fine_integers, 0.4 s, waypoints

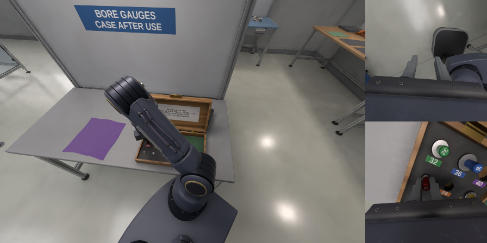R 461 -243 55, 0 0 -100, -49 -87 0, 15. L 240 364 353, 0 0 -100, -1 -100 0, 36. Base. Head -51 51. Camera 19 -58 790, 39 -49 -78, -78 -63 0
46077,-24343,5519,30349,-8019,-10,1515,24015,36359,35297,31406,-86,1,3645,0,0,0,-8886,8961

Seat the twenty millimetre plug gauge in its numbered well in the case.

46043,-24324,5466,30335,-8008,13,2615,24041,36326,35296,31414,-87,-6,3645,12,0,-2,-8881,8960
